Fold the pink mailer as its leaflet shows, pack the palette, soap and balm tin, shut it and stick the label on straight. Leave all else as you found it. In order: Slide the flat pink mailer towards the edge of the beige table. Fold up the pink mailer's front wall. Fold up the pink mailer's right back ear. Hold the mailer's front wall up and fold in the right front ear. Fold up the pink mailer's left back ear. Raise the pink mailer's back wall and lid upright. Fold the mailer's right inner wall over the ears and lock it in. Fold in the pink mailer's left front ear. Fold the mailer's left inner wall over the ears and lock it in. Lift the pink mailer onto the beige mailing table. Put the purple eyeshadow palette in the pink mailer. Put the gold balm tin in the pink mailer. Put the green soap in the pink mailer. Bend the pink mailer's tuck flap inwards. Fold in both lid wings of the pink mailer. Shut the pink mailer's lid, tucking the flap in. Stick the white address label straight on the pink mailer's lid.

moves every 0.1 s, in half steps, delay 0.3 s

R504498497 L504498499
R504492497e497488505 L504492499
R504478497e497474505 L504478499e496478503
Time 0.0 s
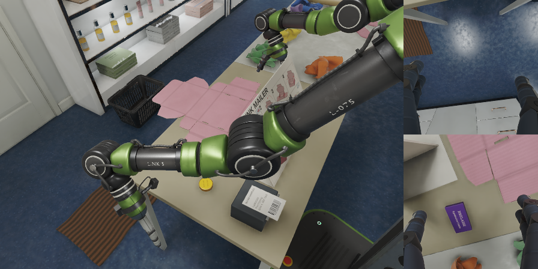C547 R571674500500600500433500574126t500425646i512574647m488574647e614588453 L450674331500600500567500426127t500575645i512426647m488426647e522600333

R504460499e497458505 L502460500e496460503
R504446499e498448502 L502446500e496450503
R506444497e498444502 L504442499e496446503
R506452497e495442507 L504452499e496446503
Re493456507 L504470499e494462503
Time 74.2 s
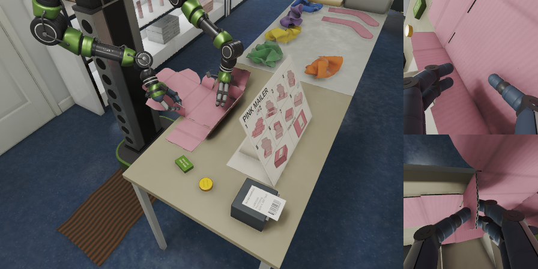C547 R466690471557582503524480595000t500493643i512510648m488504645e362601484 L510696481477572434486565575050t500534646i512467647m488467647e474606561

R541502479526492549500
R539506480526492549500
R539510480526490549500 Lt500522500
R538514482526488549500
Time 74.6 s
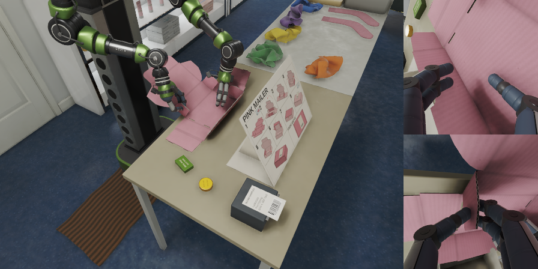C547 R470689469533593518527472592000t500493643i512509648m488504645e377606489 L510696481477572434486565575050t500534646i512467647m488467647e474606561

R536518482526486549500
R532522485525486547500
R530526485527484544500
R524528488534484535500
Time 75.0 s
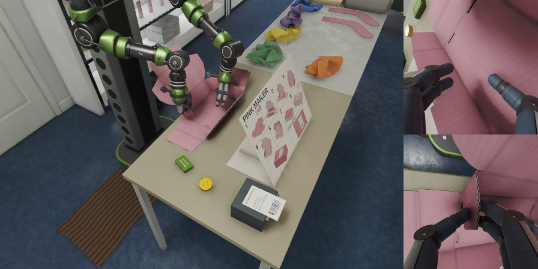C547 R475690466509595531530468590000t500493643i512510648m488504645e393608487 L510696481477572434486565575050t500534645i512467647m488467647e474606561

R519528491538482524500
R509522495530488512500t500525485i500467481 Lt500523500
hold
R496510499
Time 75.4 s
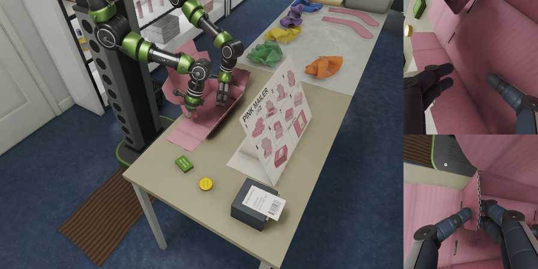C547 R480692465483587546532461586000t500494643i512510648m488505645e416607480 L511696481477572434486564575050t500534645i512467647m488467647e474606561

hold
hold
R496518499502508500500t500519490i500471485m500483491
R495528497503516504500t500514494i500475488m500487494
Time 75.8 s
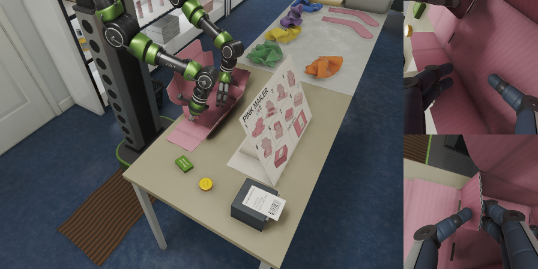C547 R481693464478582553530454583000t500494643i512510648m488505645e425605476 L511696481477572434486564575050t500534645i512467647m488467647e474606561

R495536495503524504500t500510496i500478490m500490495 Lt500524500
R493540495503526506500t500510496i500482493m500491496
R491540497503528506500t500508497i500484493m500491496
R491542497501528506500t500504499i500484493m500490496
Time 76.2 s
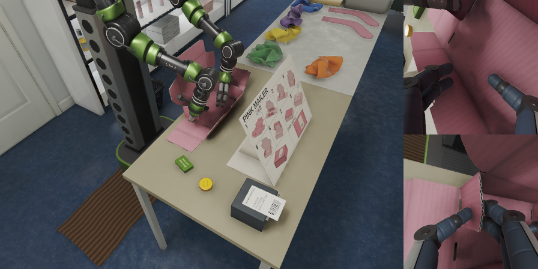C547 R482694464480581555536454581000t500495642i512510648m488507646e426604475 L511696481477572434486564575050t500534645i512467647m488467647e474606561

R493542497501528506500t500501501i500484493m500489495
R495540497499528506500t500499502i500484494m500488496
R499530496501520504500
R500520498t500499502i500485495m500488496
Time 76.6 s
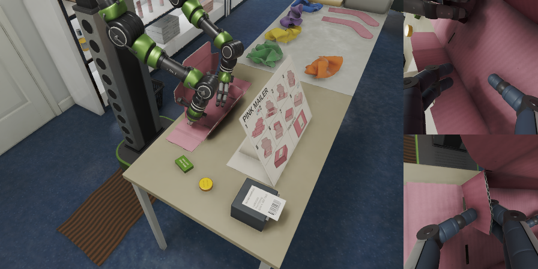C547 R482700463487580558551455573000t500501639i512512649m488513648e431602472 L510696481477572434486564575050t500534645i512467647m488467647e474606561

Rm500488496
Rt500499502
hold
Rt500498502 L497514505t500508502i500504500m500504500
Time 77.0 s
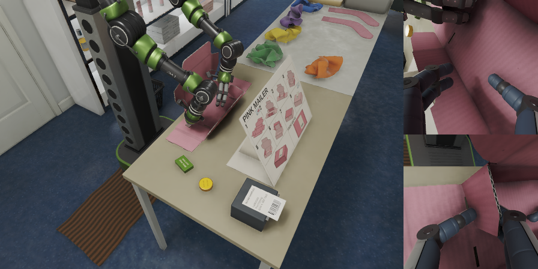C547 R482701462491580560558455569000t500500640i512512649m488514648e432601470 L510696481477572434486565575050t500534645i512467647m488467647e474606561

L497500505t500492501i500512500m500512500
Ri500486495 L497482505t500489500i500512500m500512500
L498462500t500488500i500512500m500512500
L504446499500502500500t500495499i500502500m500502500
L515430516505506505500t500486495i500510497m500510497
L532416534509512509500t500496500i500502500m500502500
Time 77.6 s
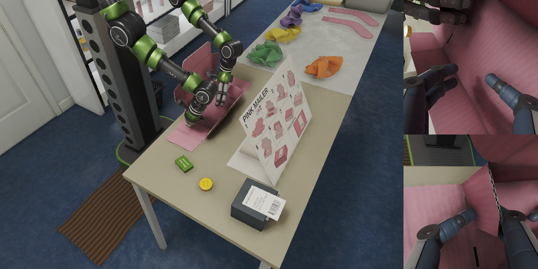C547 R482701462490580560557455569000t500499641i512512649m488514648e432602470 L510696482477572434486564575036t500528646i512476647m488476647e473606562

R500516500 L551412565512520510500t500488496i500510497m500510497
L562422590508524511500t500502502i500500501m500500501
L572444610503526506500t500494498i500505499m500505499
L576466622496528499500t500486494i500512496m500512496
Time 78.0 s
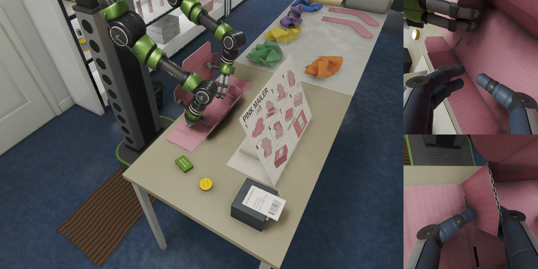C547 R482701462491580560557455569000t500499641i512512649m488514647e432602470 L513682485473573438488562578015t500516644i512484646m488484646e473607565

L580486625493528493500t500503502i500498501m500498501
L584498627490528489500
L586514624490528487500
L586528622488530486500
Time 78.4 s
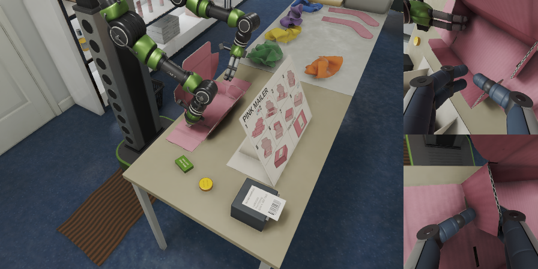C547 R482701462491580560557455569000t500499641i512511649m488514647e432602470 L523673501463573443496560580002t500509642i512490644m488490644e475607567

L581552615489530483500
L573576604489530481500
L557606582493530481500
L540624561495528481500
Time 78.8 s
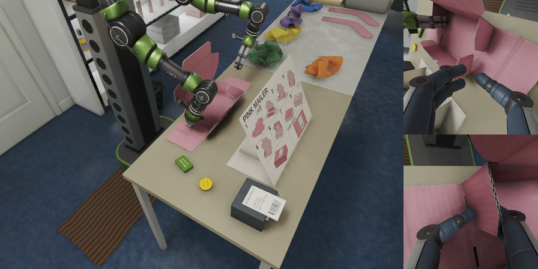C547 R482701462491580560557455569000t500499641i512511649m488514647e432602470 L537674522458572444513565575014t500516646i512485646m488485646e479606570

L522626537499526482500
L508612515501520482500
L490576487502514488500
L474540466
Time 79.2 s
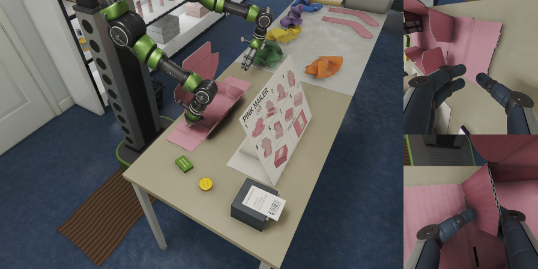C547 R482701462491580560557455569000t500499641i512511649m488514647e432602470 L547689538456573447532568567015t500516646i512485646m488485646e489603572

L470522462t500510504
Lt500515506
L484514486t500519507
Lt500522508
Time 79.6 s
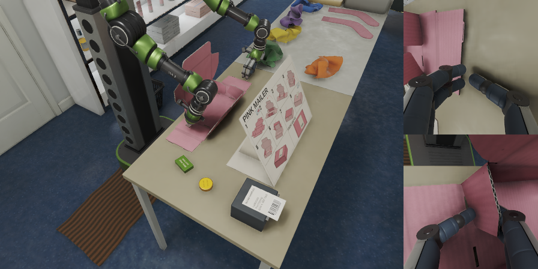C547 R482701462491580560557455569000t500499641i512511649m488514647e432601470 L548703539457576452543565563003t500505641i512485646m488485646e495601570

Lt500524508
L489514494t500526509
R500512500 L492508499498500502500t500528509
R500506500 L497500505t500530509
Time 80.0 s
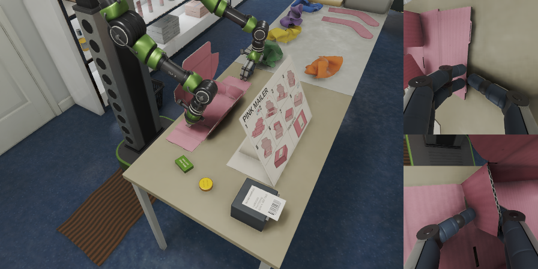C547 R482701462491580560557455569000t500499641i512511649m488514647e432601470 L546703536457577452544564563003t500505640i512485646m488485646e493602569

R500502500500504502500 L500494512497500505500t500532508
R500496500 L505488517497500505500t500533507
R502492500 L507484521497500505500t500533506
R502488500500502500500m500491497 L507482521t500530505
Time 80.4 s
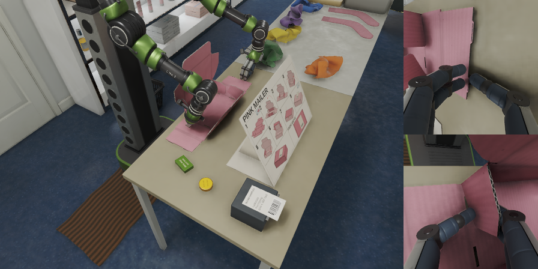C547 R482701462491580559558455569000t500499641i512511649m488514648e432602470 L546702536457576452544564563006t500508642i512485646m488485646e492602570

L504488516498498502500
L500496510t500521503
Lt500516502
Lt500513501
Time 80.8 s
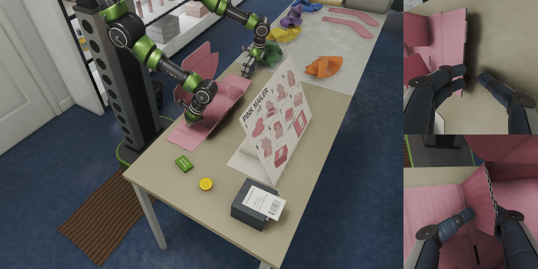C547 R482701462491580559559456568000t500496642i512510649m488511648e430602471 L548699538456575450543566561020t500522647i512485646m488485646e492602571

Lt500511501
L496504503t500514500i500494500m500494500
L493496497498500502500t500515500i500493500m500493500
Rt500503499i500490495m500493497 L490488489497500505500t500514500
L482490476495500505500t500512500
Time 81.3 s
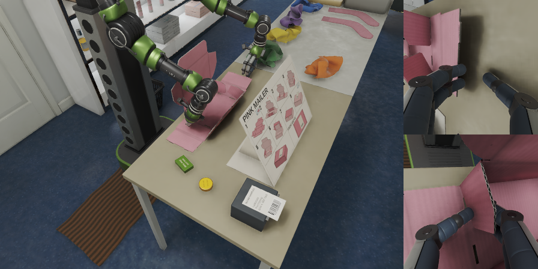C547 R482700462492580559559456568000t500496642i512509649m488511648e430603471 L548697539456574449542567561025t500526648i512485646m488485646e491603572

L476498465t500507499
L469508458t500501499
L465512455t500498500
L467502457t500496500
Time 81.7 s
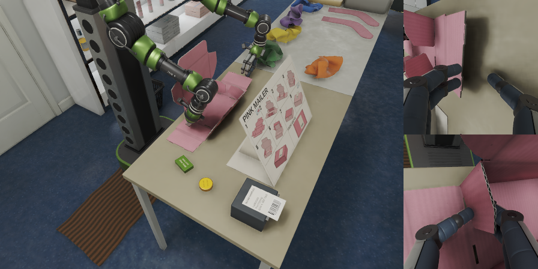C547 R482700462492580559559456568000t500496642i512510649m488511648e430603471 L548696538455573448541568560040t500535647i512478646m488478646e491603572

L471486458t500496500
L474458462t500496500
L478430463t500494499
L474414464t500494499
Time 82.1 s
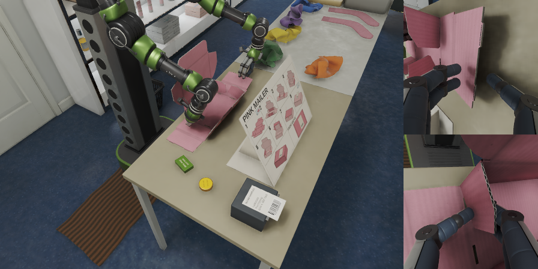C547 R482700462492580559559456568000t500496642i512510649m488511648e430603471 L543697531454572448541569560037t500531646i512478646m488478646e488604570

L472412460
L465416455t500497500
L461422447t500498500
L456432440t500498500
